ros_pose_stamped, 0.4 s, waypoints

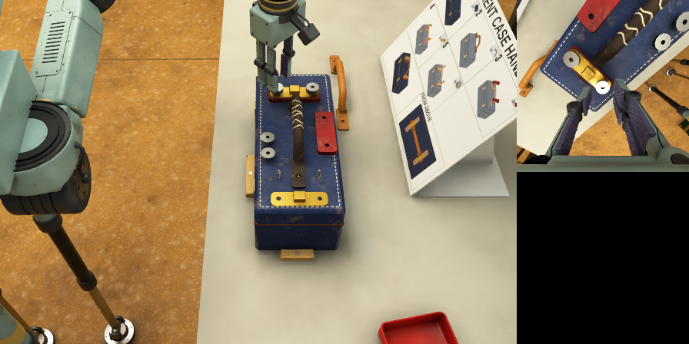R 608 220 989, 0 0 -100, -78 -62 0, 33. Base. Camera 521 -524 1639, 4 62 -78, 100 -8 -1
pose: {position: {x: 0.6083, y: 0.2197, z: 0.9888}, orientation: {x: -0.901, y: 0.434, z: -0.002, w: 0.001}}
gripper: {position: 0.0334}
base: {forward: 0.0000, left: 0.0000, turn_left: 0.000}

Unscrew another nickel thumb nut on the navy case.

pose: {position: {x: 0.6094, y: 0.2208, z: 0.9649}, orientation: {x: -0.901, y: 0.434, z: -0.002, w: 0.001}}
